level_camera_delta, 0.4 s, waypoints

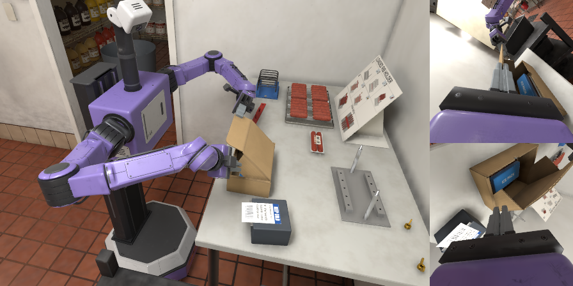R 71 619 704, 55 66 51, 10 -66 74, 6. L 95 577 946, -22 0 -97, -37 92 9, 2. Base. Camera 774, 0 60 80, 100 -1 0

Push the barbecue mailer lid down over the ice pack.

R570490520556466520494 L500525500485501438498 B500500500
